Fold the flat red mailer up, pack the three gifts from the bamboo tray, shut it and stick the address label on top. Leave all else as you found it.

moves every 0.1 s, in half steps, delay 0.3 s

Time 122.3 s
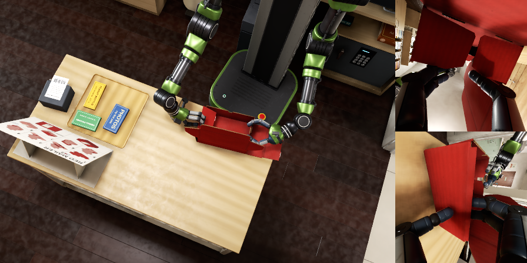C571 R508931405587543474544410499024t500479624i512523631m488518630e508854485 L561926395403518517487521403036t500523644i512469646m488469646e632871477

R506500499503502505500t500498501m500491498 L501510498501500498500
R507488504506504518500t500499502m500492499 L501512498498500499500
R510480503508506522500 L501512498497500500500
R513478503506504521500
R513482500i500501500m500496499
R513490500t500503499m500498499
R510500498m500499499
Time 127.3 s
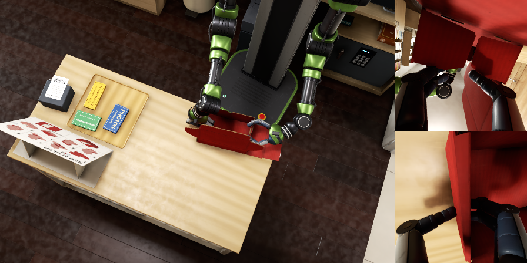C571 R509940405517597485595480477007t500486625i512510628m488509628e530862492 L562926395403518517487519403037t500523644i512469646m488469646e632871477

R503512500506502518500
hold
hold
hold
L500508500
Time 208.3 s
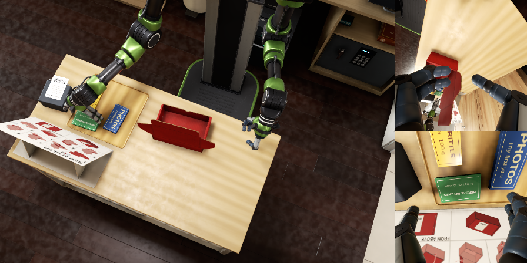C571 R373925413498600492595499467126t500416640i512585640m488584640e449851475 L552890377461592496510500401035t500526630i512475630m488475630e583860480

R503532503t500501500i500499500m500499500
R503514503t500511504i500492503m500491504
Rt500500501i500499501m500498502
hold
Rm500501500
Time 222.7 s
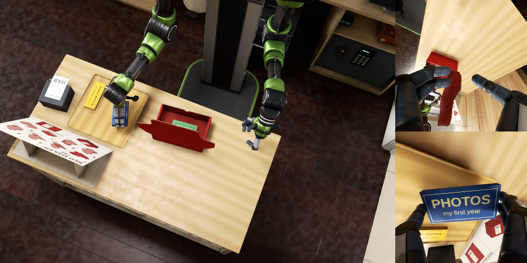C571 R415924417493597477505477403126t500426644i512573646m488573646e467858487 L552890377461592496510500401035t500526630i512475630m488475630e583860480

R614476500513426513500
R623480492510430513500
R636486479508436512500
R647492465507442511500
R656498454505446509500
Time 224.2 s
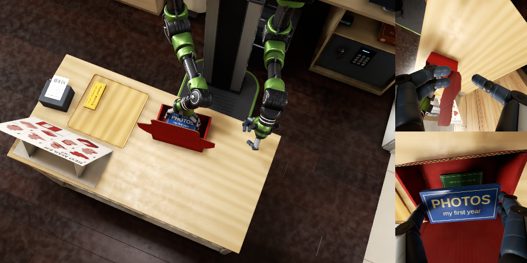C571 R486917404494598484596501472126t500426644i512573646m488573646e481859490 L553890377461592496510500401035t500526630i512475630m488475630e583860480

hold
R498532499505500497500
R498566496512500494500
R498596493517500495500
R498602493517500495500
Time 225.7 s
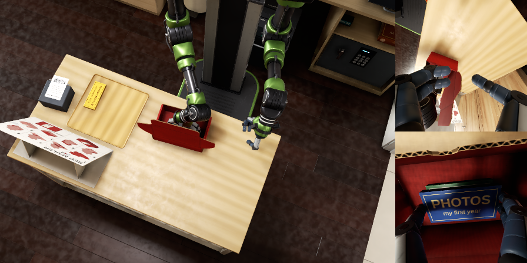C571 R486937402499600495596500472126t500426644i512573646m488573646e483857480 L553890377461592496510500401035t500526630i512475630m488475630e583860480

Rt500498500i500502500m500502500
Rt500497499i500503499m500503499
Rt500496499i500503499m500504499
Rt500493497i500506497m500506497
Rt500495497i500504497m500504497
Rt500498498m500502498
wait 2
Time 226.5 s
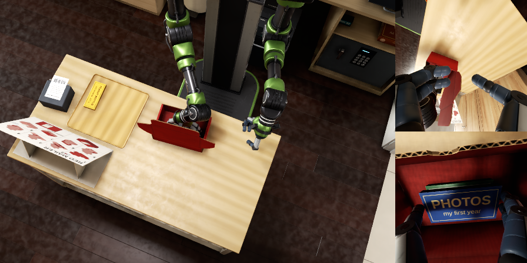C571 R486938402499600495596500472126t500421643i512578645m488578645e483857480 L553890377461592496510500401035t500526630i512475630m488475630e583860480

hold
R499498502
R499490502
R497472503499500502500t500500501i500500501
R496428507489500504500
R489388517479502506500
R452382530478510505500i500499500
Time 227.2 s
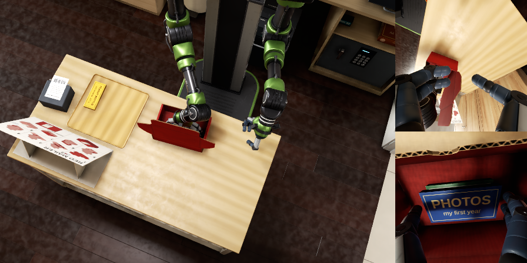C571 R486938402499600495596500472126t500418641i512581642m488581642e483857480 L553890377461592496510500401035t500526630i512475630m488475630e583860480

R408402546482520503500
R366438556488530498500
R344468561493534496500
R334486564494538495500
R332496564497540495500
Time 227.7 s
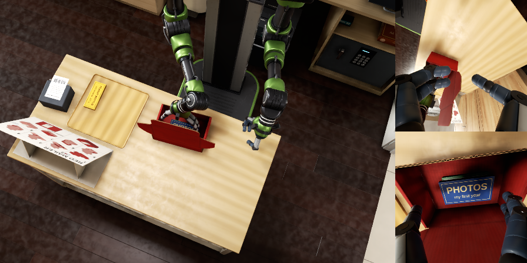C571 R483922404496599486595500470126t500418642i512581643m488581642e480859492 L553890377461592496510500401035t500526630i512475630m488475630e583860480

R329500564495544493500
R329506564495548493500
R327510563494554492500
R329514562492560491500
R327516560490562490500
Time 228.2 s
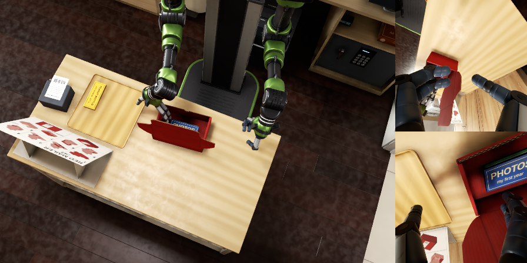C571 R453917415496598482586494449126t500418642i512581643m488581642e477860503 L553890377461592496510500401035t500526630i512475630m488475630e583860480

R327516560490564490500
R327516560492564491500
R331518558492566491500
R344522556493568489500
R363526554494572488500
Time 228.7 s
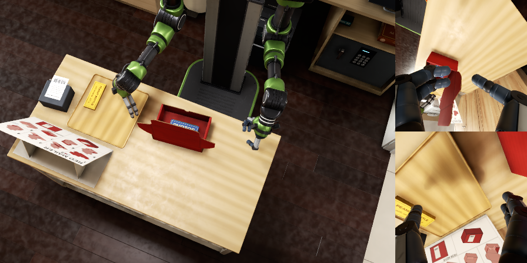C571 R416919428496597478558484420126t500418642i512581643m488581642e474860500 L553890377461592496510500401035t500526630i512475630m488475630e583860480

R394526545499576486500
R421526536501578483500
R443524529505580481500
R457524524505576481500
R472516518504556485500
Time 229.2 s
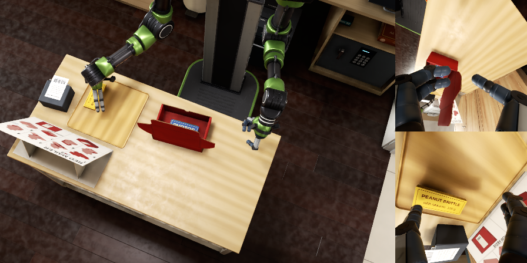C571 R387924438493597476514477404126t500418642i512581643m488581642e460858490 L552890377461592496510500401035t500526630i512475630m488475630e583860480

R484508513504534493500
hold
hold
R502498501500500500500
hold
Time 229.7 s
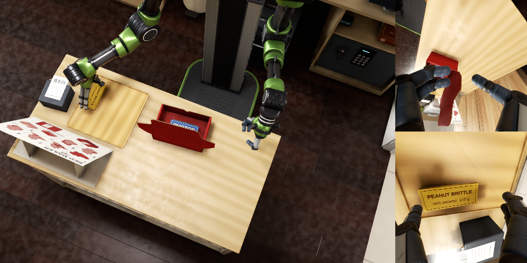C571 R379928442494598481471480406126t500418642i512581643m488581642e447853484 L552890377461592496510500401035t500526630i512475630m488475630e583860480

R503502503t500497497i500504498m500503498
R506514512t500496497i500505497m500505497
R508526522501498498500t500496497
R506534521510498498500
R506534512517498495500
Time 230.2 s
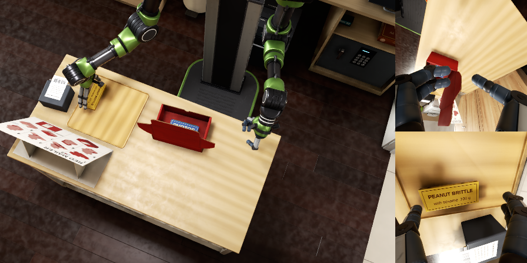C571 R378928443495598482467481407126t500417641i512581642m488581642e446853484 L552890377461592496510500401035t500526630i512475630m488475630e583860480

R502536504523500493500
R501538498525500495500
R501540498522500495500
R502536501515500497500
R502524501510500498500
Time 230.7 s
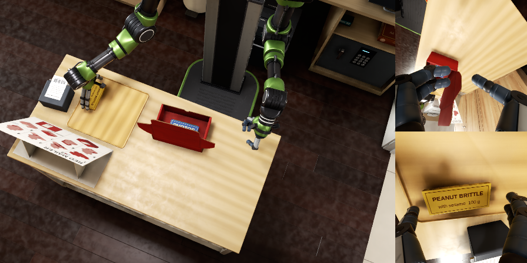C571 R379935446497599490467490406126t500413638i512586640m488586639e444851482 L552890377461592496510500401035t500526630i512475630m488475630e583860480

hold
hold
hold
hold
hold
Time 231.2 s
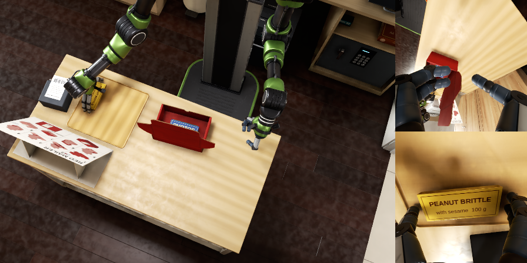C571 R379941446500600499467499406126t500413638i512586640m488586639e436846475 L552890377461592496510500401035t500526630i512475630m488475630e583860480

Rt500508505i500491505m500492505
Rt500512507i500488507m500488507
Rt500512506i500488506m500488506
Rt500504502i500489504m500488504
Ri500499500m500499500
Rt500509504i500495502m500496502
Rt500518506i500492503m500492503
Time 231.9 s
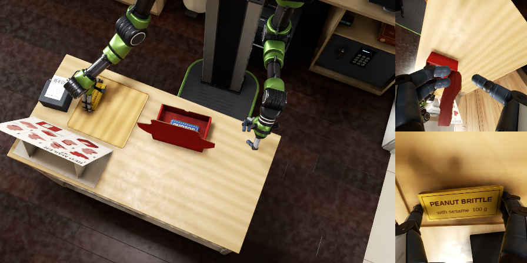C571 R379941445500600500467499406126t500421643i512578644m488578644e436846474 L552890377461592496510500401035t500526630i512475630m488475630e583860480

Rt500519506i500489504m500489504
Ri500488504m500488504
Ri500487505
hold
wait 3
R502492501497500500500
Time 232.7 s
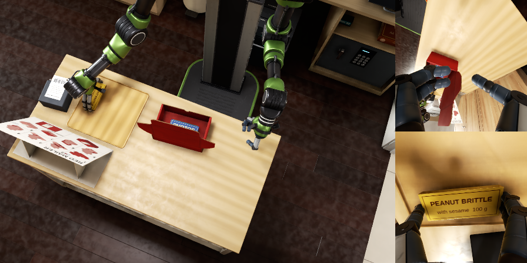C571 R379941446500600500467500406126t500423644i512577645m488577644e436846474 L552890377461592496510500401035t500526630i512475630m488475630e583860480

R502480501493500502500
R504462501482496506500
R510438498468490510500
R519426495463478514500
R527424489469458516500
R535434482482440519500
R543448476492428519500
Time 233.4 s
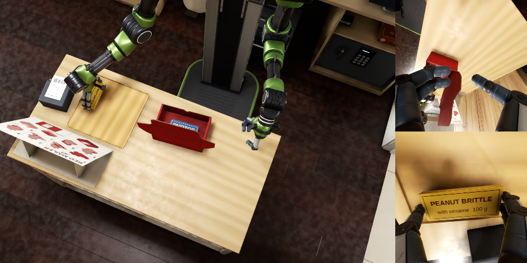C571 R379937445498600492469492405126t500423644i512577645m488577644e442850479 L552890377461592496510500401035t500526630i512475630m488475630e583860480

R557458469498426519500
R586462461502428517500
R615466454503430515500
R640472449507434513500
R652476446507436513500
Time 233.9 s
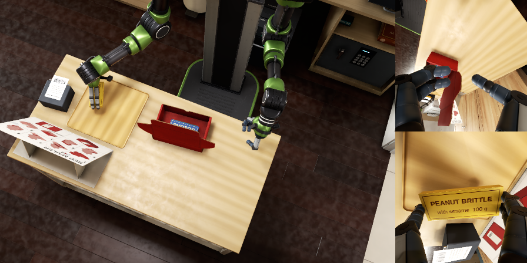C571 R386925441493597477507477403126t500423644i512577645m488577644e458857490 L552890377461592496510500401035t500526630i512475630m488475630e583860480

R659480444508438512500
R662482444508438512500
R662482444508438512500
R662484444508440509500
R662486444508444509500
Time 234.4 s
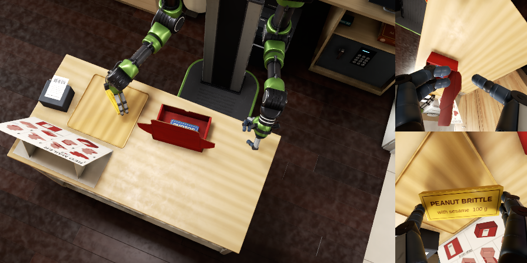C571 R411920431494597478550484415126t500423644i512577645m488577644e473860499 L553890377461592496510500401035t500526630i512475630m488475630e583860480

R663490442506450508500
R663496442505456507500
R665500443503460505500
R665502443503462503500
R665502443503464503500
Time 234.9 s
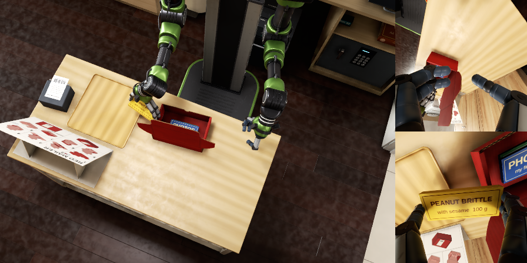C571 R445917418494598482582495443126t500423644i512577645m488577644e477860504 L553890377461592496510500401035t500526630i512475630m488475630e583860480

R663502442503464503500t500515506m500487505
R647500449503468503500
R602500464502478501500
hold
hold
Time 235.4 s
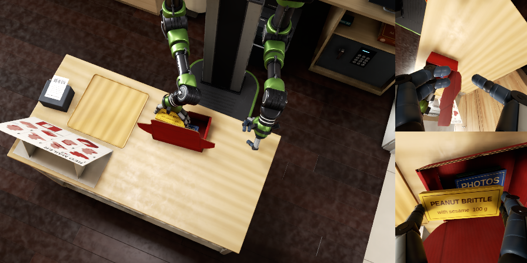C571 R477917407494598483594500466126t500423644i512577645m488577644e478860496 L553890377461592496510500401035t500526630i512475630m488475630e583860480

R506498499
hold
hold
R498526496507500498500
R498554493514500496500
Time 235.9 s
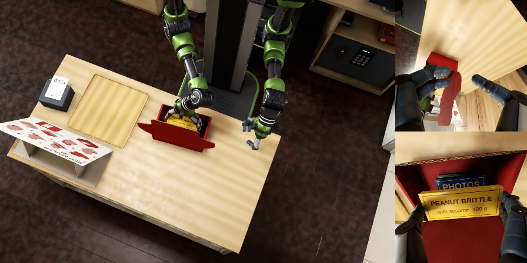C571 R487917403495598483596500472126t500423644i512577645m488577645e481859490 L553890377461592496510500401035t500526630i512475630m488475630e583860480

R496578492518500494500
R495584493517500495500
R497572497512500494500
R498554499508500496500
R500532503
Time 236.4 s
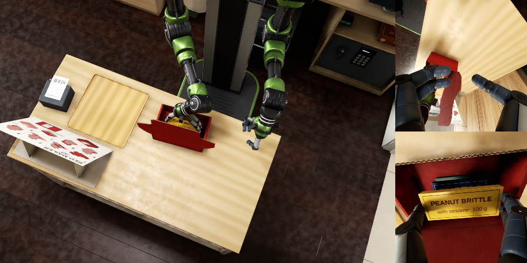C571 R486925402497599490596500472126t500423644i512577645m488577645e482858486 L553890377461592496510500401035t500526630i512475630m488475630e583860480

hold
hold
hold
hold
Rt500507503i500493503m500494503
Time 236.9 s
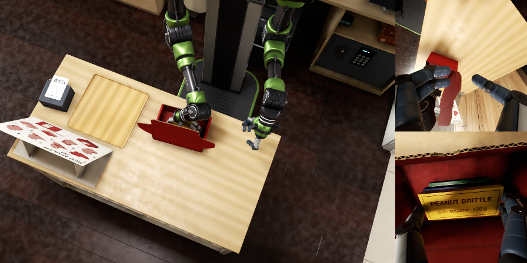C571 R486934402499600495596500472126t500423644i512577645m488577645e483857481 L553890377461592496510500401035t500526630i512475630m488475630e583860480

Rt500501500i500500501m500500501
Rt500499499i500502499m500501499
Rt500497498i500502498m500502498
Rt500496498i500503497m500503497
R499500502t500492494i500508494m500508494
Rt500492495m500508495
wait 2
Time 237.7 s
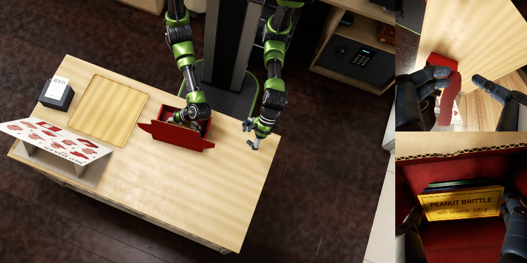C571 R486934402499600495596500472126t500419642i512580642m488580643e483857481 L553890377461592496510500401035t500526630i512475630m488475630e583860480

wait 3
R500494503
R500484503
R500464503496500502500
R501440506489500504500
R501420508485500506500
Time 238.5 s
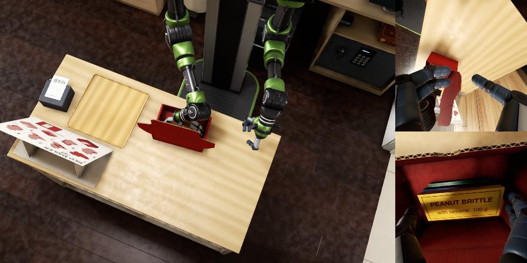C571 R486934402499600495596500472126t500412637i512587638m488587638e483857481 L553890377461592496510500401035t500526630i512475630m488475630e583860480

R503408513481500505500
R503418513483500505500
R501446508
R500472503
hold
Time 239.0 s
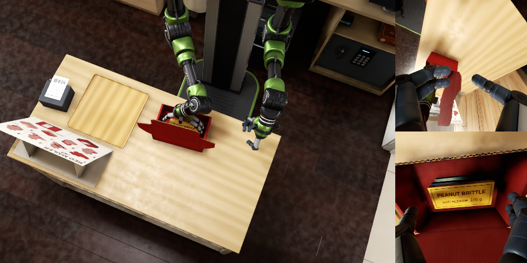C571 R486925403497599490596500472126t500412637i512587638m488587638e482859487 L553890377461592496510500401035t500526630i512475630m488475630e583860480

hold
hold
hold
R475472518496478499500t500509506i500493505m500492506 L480498502
R449446534490456497500t500512508i500490507m500488508 L460498498
